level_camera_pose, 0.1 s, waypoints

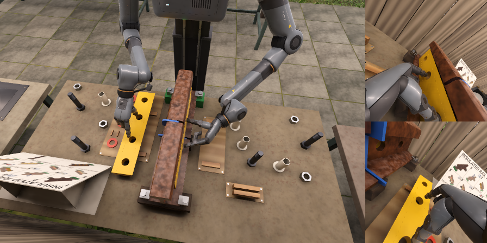R -230 712 412, -1 100 -4, -27 -4 -96, 66, tips 17 -10 123, 29 101 125, 6 44 75, -13 41 67. L 24 678 348, -98 18 10, 6 -18 98, 67, tips 14 11 122, 29 -103 125, 6 -44 71, -13 -42 88. Base. Camera 795, 0 86 51, 100 0 0
R443678353499600496473496404066t500500500i500500500m500500500r500500500 L506669337402518510506482598067t500500500i500500500m500500500r500500500 B500500500

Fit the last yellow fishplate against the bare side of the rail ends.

Ri500502500m500500501 L509670337402518510507481598068t502500500m500500504r500502482
